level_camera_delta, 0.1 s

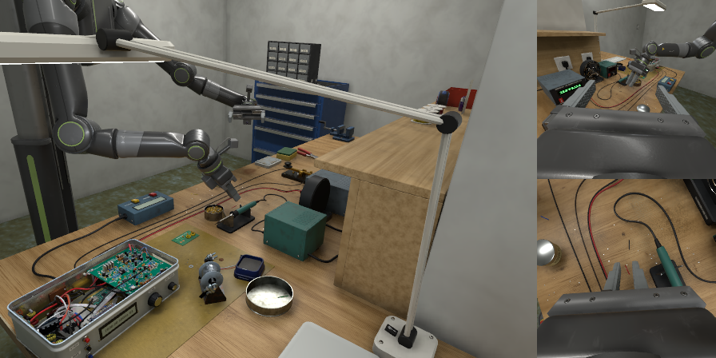R -80 436 920, 45 83 33, 59 0 -81, 20. L -66 271 1236, 3 7 -100, -100 4 -3, 110. Camera 478, 2 38 93, 100 -6 0

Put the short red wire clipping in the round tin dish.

R500508500500500500500 L500500500500500500500
